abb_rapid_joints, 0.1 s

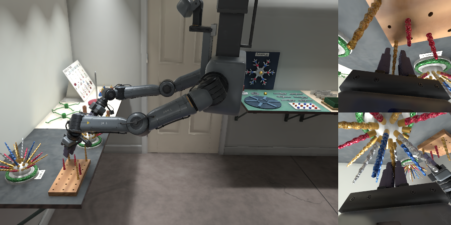R joints 59 -14 2 28 -36 -48 -12, 755 70 904, 41 59 -70, -82 57 -1, 9. L joints 57 20 -27 37 -56 -44 48, 741 296 831, 41 -11 -91, 24 97 0, 23. Torso joints 388. Base. Camera -51 1368 1594, 22 -90 -39, -97 -25 3
T_ROB_R: MoveAbsJ [59.2,-13.6,1.8,27.7,-35.6,-47.8,-12.2], vmax, fine, tool0;
T_ROB_R: g_MoveTo 9.5;
T_ROB_L: MoveAbsJ [57.4,20.2,-26.8,37.4,-55.8,-44.4,48.2], vmax, fine, tool0;
T_ROB_L: g_MoveTo 23.0;
Set_torso [387.7];
Set_base [0.0,0.0,0.0];

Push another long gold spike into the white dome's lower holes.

T_ROB_R: MoveAbsJ [59.0,-13.7,2.0,27.7,-35.8,-48.0,-12.0], vmax, fine, tool0;
T_ROB_R: g_MoveTo 0.0;
T_ROB_L: MoveAbsJ [57.2,20.1,-27.1,37.0,-54.8,-44.0,47.6], vmax, fine, tool0;
